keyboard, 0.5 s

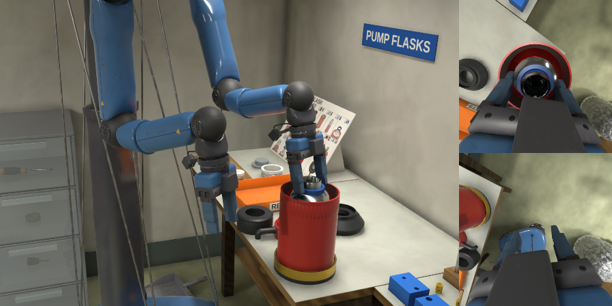R -8 521 1030, 14 99 -10, -57 0 -82, 60. L 214 498 1205, 17 97 -19, -74 0 -67, 80. Base. Camera 735, 1 33 94, 100 -2 0

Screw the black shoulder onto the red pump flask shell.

L> r26 w1 x1
